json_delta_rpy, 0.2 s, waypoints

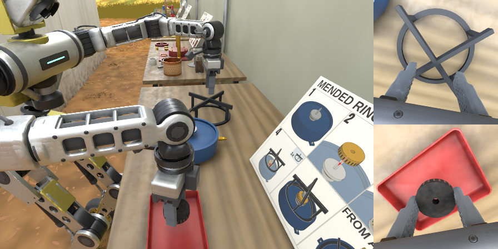R 552 -278 65, 0 0 -100, 6 100 0, 51. L 550 252 123, 0 0 -100, -30 95 0, 56. Base. Camera 644 -583 458, -19 84 -51, 98 22 -1

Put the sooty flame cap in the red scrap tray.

{"right": {"position": {"x": -0.6, "y": -0.9, "z": -29.0}, "rotation": {"roll": 0.0, "pitch": -0.1, "yaw": 0.0}, "grip": 0.37}, "left": {"rotation": {"roll": 0.0, "pitch": -0.1, "yaw": 0.0}}}
